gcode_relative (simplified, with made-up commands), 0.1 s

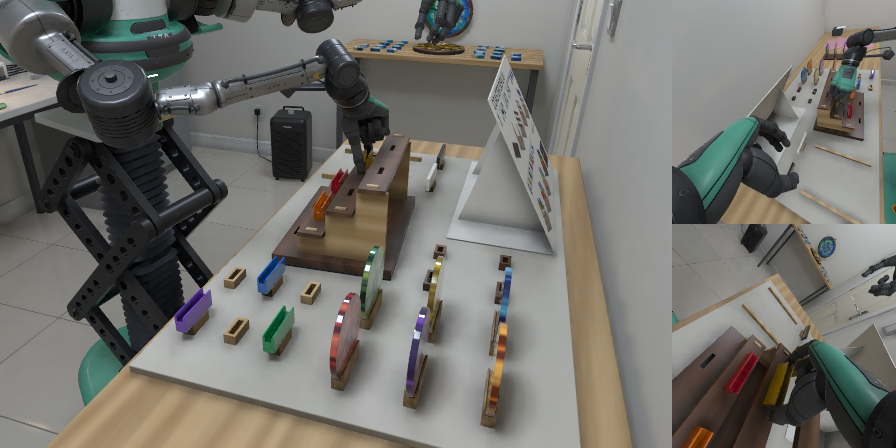R 522 77 139, 21 6 -98, -24 97 0, 43, tips 15 7 124, 15 86 125, 6 45 63, -10 42 56, -22 42 51. L 500 429 315, -22 -31 -92, -82 57 0, 40, tips 15 -19 125, 23 -74 125, 6 -74 125, -10 -40 66, -22 -39 59. Base. Camera 929 -804 501, -42 78 -46, 88 47 1

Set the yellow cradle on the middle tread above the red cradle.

T1 G91 G1 X0.0 Y0.0 Z0.5 A0.0 B0.0 C0.0 S45.9
T1 M100 (thumb) -0.8 -7.4 0.0
T1 M100 (index) -0.4 8.6 0.0
T2 G91 G1 X0.0 Y0.0 Z0.0 A0.0 B0.0 C0.0 S40.2
